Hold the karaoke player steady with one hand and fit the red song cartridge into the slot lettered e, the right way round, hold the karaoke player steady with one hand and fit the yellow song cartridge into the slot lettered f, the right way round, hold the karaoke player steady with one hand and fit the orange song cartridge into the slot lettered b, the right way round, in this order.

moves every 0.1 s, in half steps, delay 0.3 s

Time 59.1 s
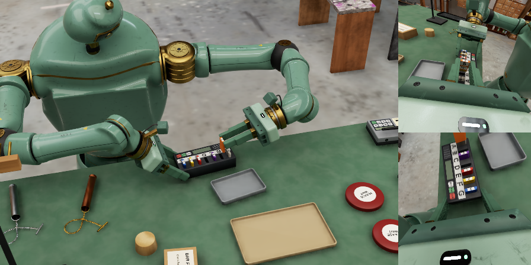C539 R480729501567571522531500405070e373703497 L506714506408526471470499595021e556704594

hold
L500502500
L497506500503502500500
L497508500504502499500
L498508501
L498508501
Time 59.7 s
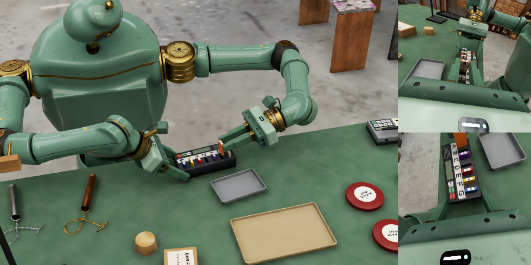C539 R480729501567571522531500405070e373703497 L505715505408527471469499595021e556705594

L500510500
L500510500
L500508500
L498506501
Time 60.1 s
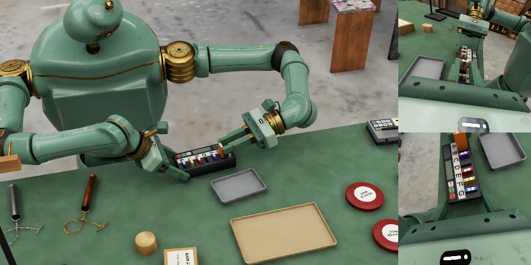C539 R480729501567571522531500405070e373703497 L505717505408527472470498595021e556705593

hold
hold
hold
L501500502501500502510
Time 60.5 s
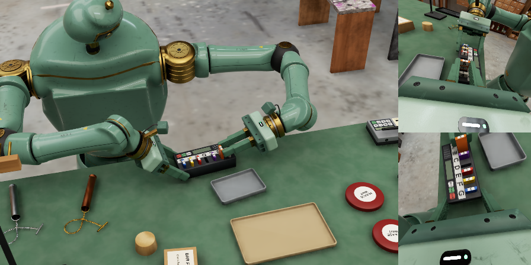C539 R480729501567571522531500405070e373703497 L505719505408527472470498595021e556705593

L501500502501500502509
hold
L498498501
L498490501
L498476501
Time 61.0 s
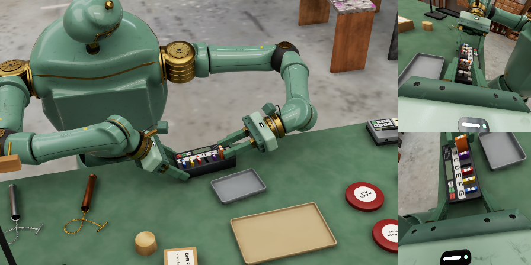C539 R480729501567571522531500405070e373703497 L505719505408527472470497595031e556705593

L498472501501500494500
L496476501502500489500
L494484499505500484500
L493492498506500481500
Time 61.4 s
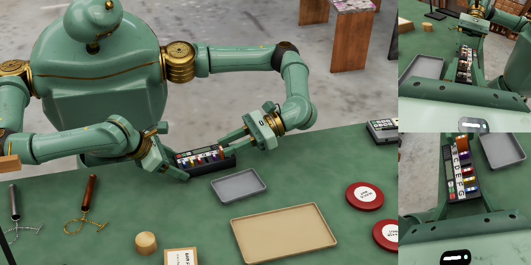C539 R480729501567571522531500405070e373703497 L505717505408527472470497595030e556705593

L494498499504500485500
L497498500501500492500
hold
hold
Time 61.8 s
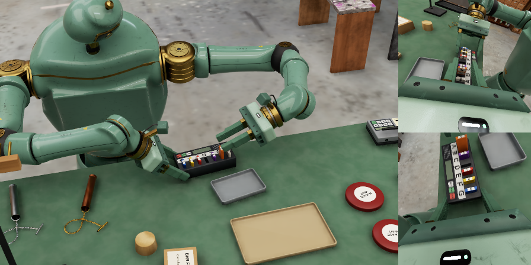C539 R480729501567571522531500405070e373703497 L504714505411538473470497595030e556704591

L500500503500500500470
hold
hold
hold
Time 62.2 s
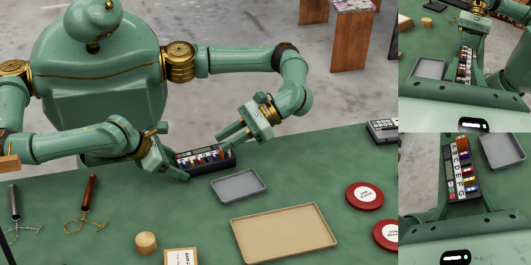C539 R480729501567571522531500405070e373703497 L504714505413541473470498595030e556704590

L500502500
L500506500
L498512501
L500518503
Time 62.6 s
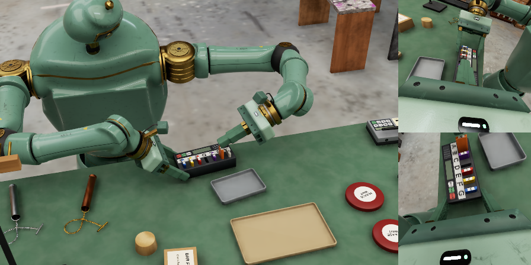C539 R480729501567571522531500405070e373703497 L504714505413541474470497595000e556704590

L501522502
L500524500
L500524500
L500526500
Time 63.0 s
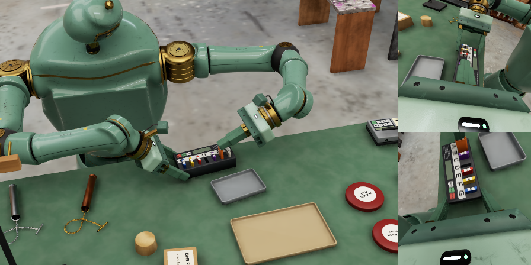C539 R480729501567571522531500405070e373703497 L504716505413541474470497595000e556704591

L500518500
hold
L502518499
hold
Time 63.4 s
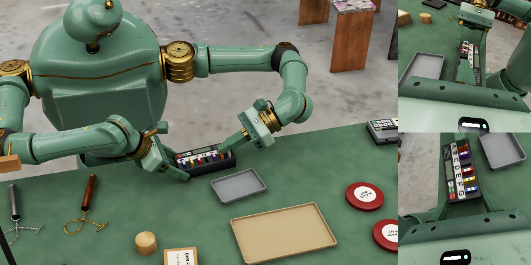C539 R480729501567571522531500405070e373703497 L504719505412540473470498595000e556705591

hold
L502506499
L500490500502500493540
L494470499503500490540
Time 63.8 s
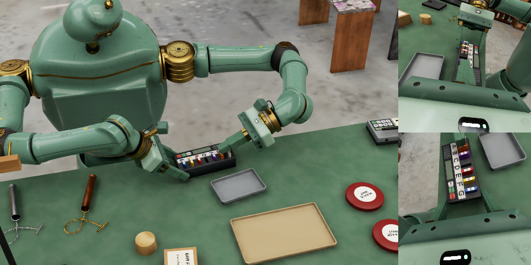C539 R480729501567571522531500405070e373703497 L504719505412539473470498595000e556705592

R498500501500500500518 L488454501504500485540
L478472504511500467540
R500498500 L466498505516500451540
L461512504518500440519
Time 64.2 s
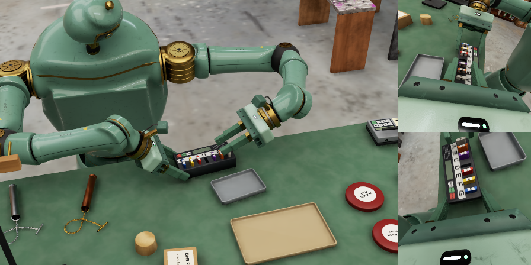C539 R480729501567571522531500405070e373703497 L504717505413542474470498595031e556705591

R498494501 L464518505518500437500
R493482500498500504500 L472526503513500450500e488478440
R484466499497500512500 L484536502507500470500
R479450498494500519500 L492544503504500485500
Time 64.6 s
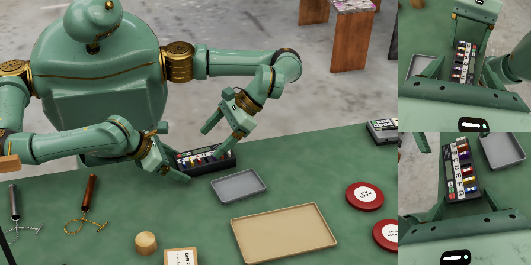C539 R480729501567571522531500405088e373703497 L497715506436575481469498595088e555703580

R474440495493500520522 L500546503
R465436493492500523500 L501544502
R460436493492500523500 L500538500
R452434493492500523500 L498522501
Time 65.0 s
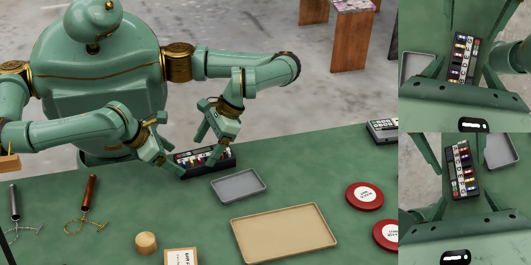C539 R476721500560578519531500405088e374695498 L494723506453587486469499595088e553701572

R448430491492500526500 L500506500499500498460
R454438492494500522500 L501500502499500498460
R466454495495500516500 L500500503500500500460
R480476497497500510500 L498500501500500500490
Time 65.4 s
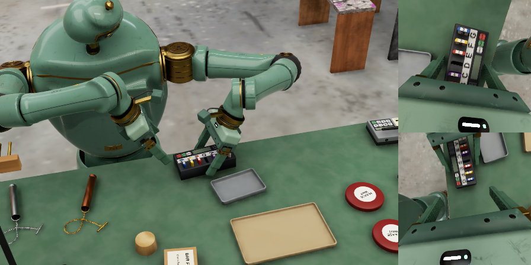C539 R467707498545588514531500405110e374679502 L494730506453587486469499595088e554703574

L498500501500500500490
L498500501500500500490
R500500500
hold
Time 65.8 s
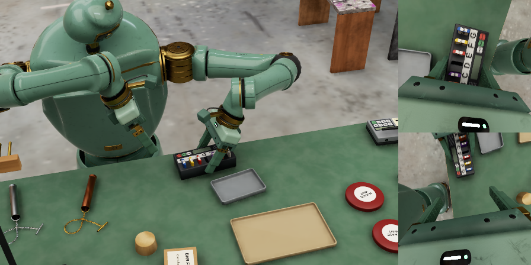C539 R461698497537592512531500405110e374669506 L494730506453587485469500595070e554703574

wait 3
L501496502
L508492504
L527488510500502500500
L548486517500504500500
L565488524500504500500
L575494527500504500500
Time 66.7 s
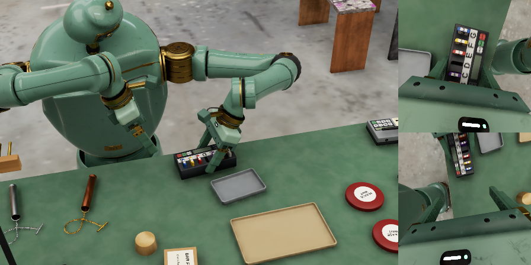C539 R461699497536592512531500405110e374669507 L495730506453587485469499595070e554703574

L581496529500506500500
L587498530500506500500
L586498526
L589498519
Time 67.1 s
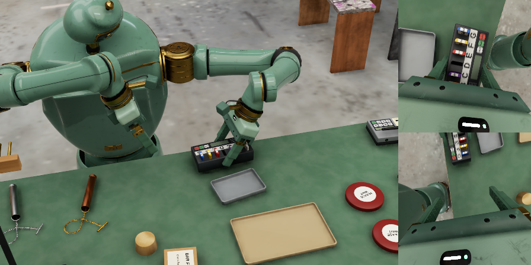C539 R461698497536592512531500405110e374669507 L505728510453587487471499596070e555703583

L590498513499496498500
L588498507499492498500
L582496504502486499500
L573496498502476499500
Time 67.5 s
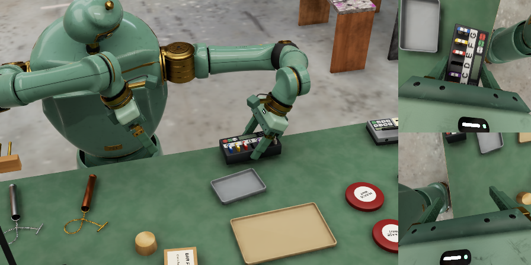C539 R461699497536592512531500405110e374669507 L526728516452587488474499597070e556703591

L550498490500462500500
L531498485499448498500
L519496481499436498500
L515496479500428500500
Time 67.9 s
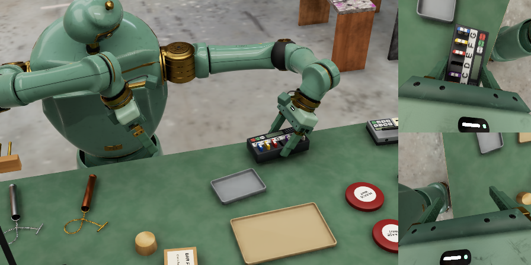C539 R461699497536592512531500405110e374669506 L542728517453587484467499594070e556703593

L512496479498426501500
L509496478498426501500
L506496481500426500500
L502496483500426500500
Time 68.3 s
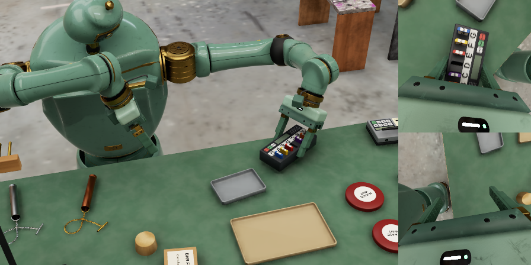C539 R461699497536592512531500405110e374669507 L549728513464587467432500573070e555702600

L500496483500426500500
L498498484500428500500
L498498487500432500500
L498498491497440500500
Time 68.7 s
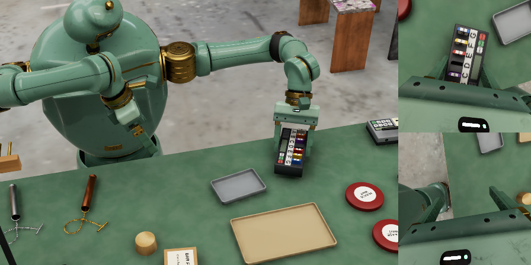C539 R461699497536593512531500405110e374669507 L551728508491587452402500518070e555702603

L498502494497454500500
L498506497500468500500
L499506498
L497504500500494500500
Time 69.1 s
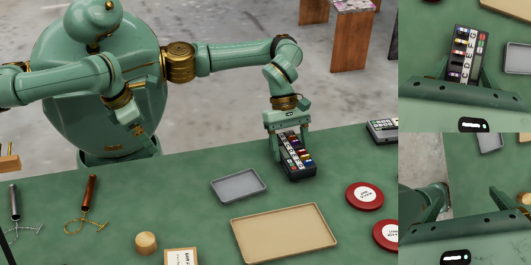C539 R461699497536593512531500405110e374669507 L551728505517587453405501468070e556702598

L498502501
hold
L500498503500502500500
hold
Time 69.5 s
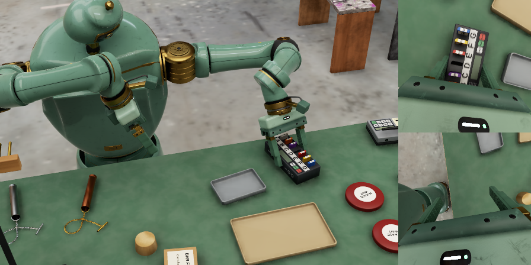C539 R461699497536593512531500405110e374669507 L551730504524587456411501454070e556703595

hold
L498498501500500500520
hold
hold
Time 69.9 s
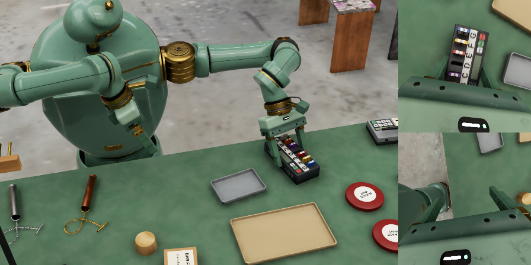C539 R461699497536592512531500405110e374669507 L551730504524587456411501454070e556702595

hold
L500498500
L500488500
L498474501
L498454504
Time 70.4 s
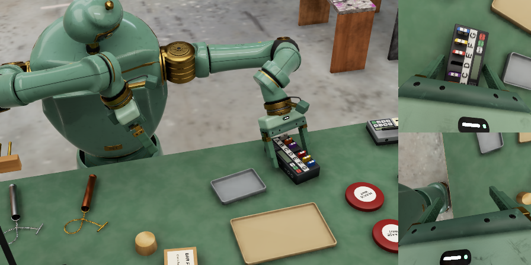C539 R461699497536592512531500405110e374669506 L551730504524587456411501454090e556702595

L498434504500500500520
L496422508
L492418513
L489420516
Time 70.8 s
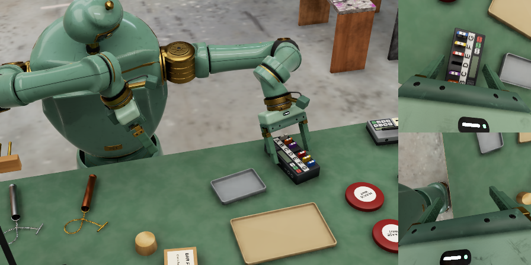C539 R461699497536592512531500405110e374669507 L551726504523587456411501455090e556702594

L490424517
L492444513
L494462509
L496482505
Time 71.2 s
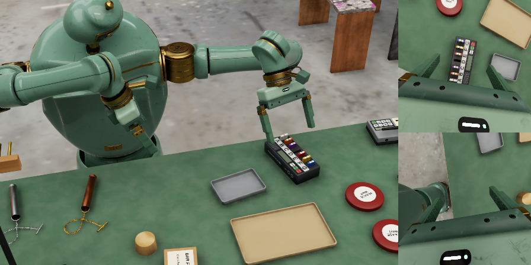C539 R461699497536593512531500405110e374669507 L550707507523587456411501454110e556700587

hold
hold
hold
hold
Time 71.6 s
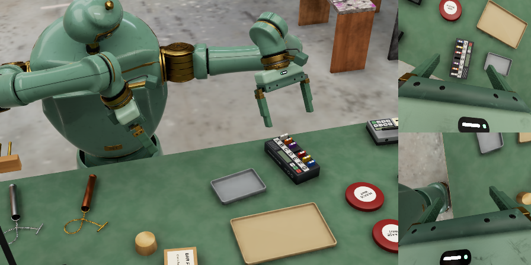C539 R461699497536592512531500405110e374669507 L549699508523587456411501454110e555698584

hold
hold
hold
hold
